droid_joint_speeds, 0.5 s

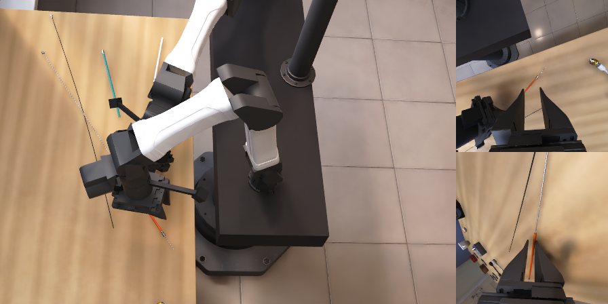R joints 65 70 40 35 93 -61, 371 261 16, 29 50 -82, -73 -44 -53, 13. L joints -17 13 108 69 92 -31, 284 401 110, -17 -1 -99, 23 97 -5, 30. Camera 362 1029 1487, -14 -48 -86, -99 4 13

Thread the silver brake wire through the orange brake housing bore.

[0.00, -0.17, 0.19, -0.08, 0.02, -0.02, 0.60, 0.00, 0.00, 0.00, 0.00, 0.00, 0.00, 0.60]
